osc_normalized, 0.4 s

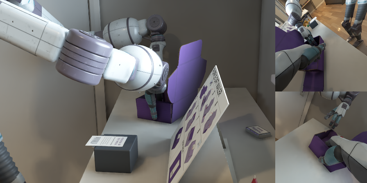R 600 183 30, 0 8 -100, 9 99 8, 15, tips 22 61 152, 30 109 155, 6 84 155. L 601 466 107, 9 15 -98, 1 99 15, 0, tips 83 -118 98, 33 -101 130, 7 -106 137. Base. Camera 671 -1273 543, -9 96 -27, 100 8 -4

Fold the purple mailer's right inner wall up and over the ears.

[-0.011, -0.012, 0.007, 0.000, 0.000, 0.000, 0.77, -0.003, -0.031, 0.011, 0.000, 0.008, 0.000, 0.000, 0.000, 0.000, 0.000, 0.000, 0.000, 0.000, 0.000, 0.000, 1.00, 0.000, 0.000, 0.000, 0.000, 0.000, 0.000, 0.000, 0.000, 0.000, 0.000, 0.000, 0.000]
